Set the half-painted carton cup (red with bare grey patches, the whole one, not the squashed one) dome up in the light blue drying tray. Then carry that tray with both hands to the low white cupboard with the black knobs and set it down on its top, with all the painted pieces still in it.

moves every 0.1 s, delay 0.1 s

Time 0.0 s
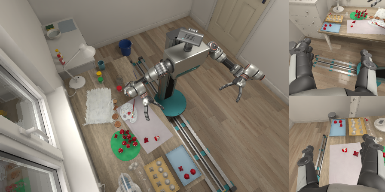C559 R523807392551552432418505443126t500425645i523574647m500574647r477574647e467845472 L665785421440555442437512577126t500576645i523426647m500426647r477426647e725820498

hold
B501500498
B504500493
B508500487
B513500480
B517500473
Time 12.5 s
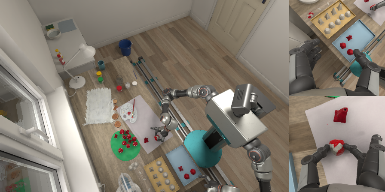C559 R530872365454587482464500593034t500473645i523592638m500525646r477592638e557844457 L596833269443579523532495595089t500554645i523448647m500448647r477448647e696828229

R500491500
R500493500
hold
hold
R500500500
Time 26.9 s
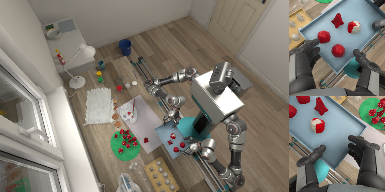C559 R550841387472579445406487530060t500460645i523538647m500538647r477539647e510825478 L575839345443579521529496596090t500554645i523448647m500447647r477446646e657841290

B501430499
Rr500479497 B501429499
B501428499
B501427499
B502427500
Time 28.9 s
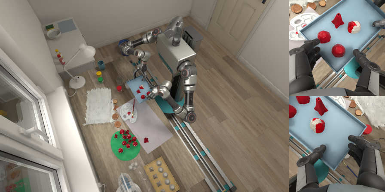C559 R487841504471579445406487531059t500461644i523538647m500538647r477538646e449825593 L512839461443579521529496595090t500554645i523448647m500447647r477447647e594841403

B501487500
B500493499
Rt500499501 B500497500
B500495500
B500489500
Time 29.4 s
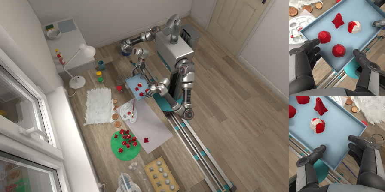C559 R485841509471579446406487531059t500461645i523538647m500538647r477538646e447825597 L510839465443579521529496595090t500554645i523448647m500447647r477448647e592841407

Rr500477496 B501483500
B501477500
Lr500522500 B500471500
B500465500
B501460500
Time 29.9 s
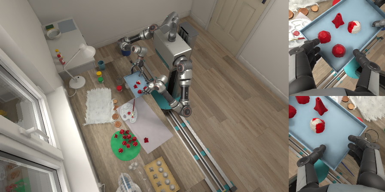C559 R479841519471579446406487531060t500460645i523538647m500538647r477538646e441825609 L504839476443579521529496595090t500554645i523448647m500447647r477448647e586841419

B502455499
B501451499
B501446500
Lr500522500 B502442500
Rt500499500 Lr500521500 B502439500
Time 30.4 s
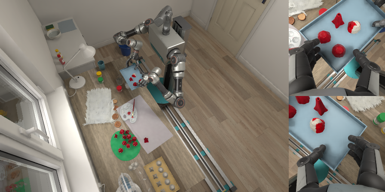C559 R466841543471579446406487531060t500460645i523538647m500538647r477538646e427825634 L491839499443579521530496595090t500554645i523448647m500447647r477448647e572841443

B502436500
B501434500
B501432500
B502430500
B502428499
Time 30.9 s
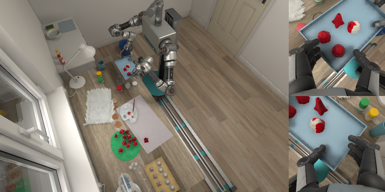C559 R449841575471579446406487531060t500460645i523538647m500538647r477538646e410825666 L474839532443579521530496595090t500554645i523448647m500447647r477447647e554841476

B502427499
B502427500
B502428500
B502429500
Lr500521500 B502431500
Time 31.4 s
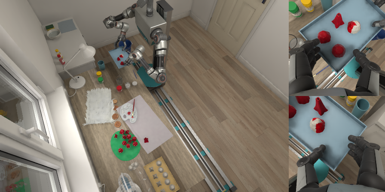C559 R430841611471579446406487532060t500460645i523538647m500538647r477538646e391825702 L455839567443579521530496595090t500554645i523448647m500447647r477447647e535841511

B502433500
B502435499
B502437499
Rt500500499 B502440500
B501444500
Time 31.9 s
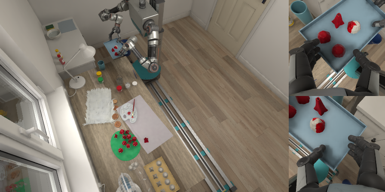C559 R412841643471579446406487532060t500460645i523538647m500538647r477538646e374825733 L437839599443579521530496595090t500554645i523448647m500447647r477447646e518841542

Rr500477497 B501449500
B502453500
Lr500521500 B501458500
Rt500500501r500477496 B501463500
B501468500
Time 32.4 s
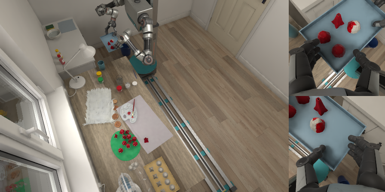C559 R399841666471579446406487532060t500460644i523538647m500538647r477538647e362825755 L424839622443580521530496595090t500554645i523448647m500447647r477447646e506841565

B501474500
Rr500478496 B501480500
B500486500
B500491500
Rr500478495
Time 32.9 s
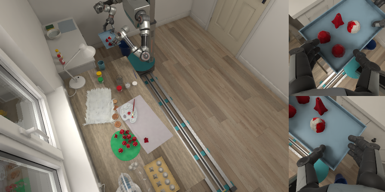C559 R394841676471579446406487532060t500460645i523538647m500538647r477538647e357825764 L419839633443580521530496595090t500554645i523448647m500447647r477447646e501841574

hold
hold
hold
Rr500479496
hold
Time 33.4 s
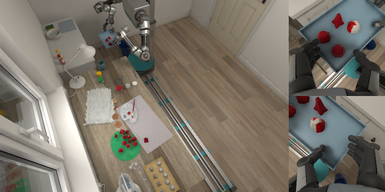C559 R394841676471579446406487532060t500460645i523538647m500538647r477537647e357825764 L419839633443579521530496595090t500554645i523448647m500447647r477446646e501841574

Rr500480496 Lr500522500
Rt500501500
hold
Lr500523500
R501500496r500480496 L498499504
R499500496 L495500503
R495500495r500481496 L491500502
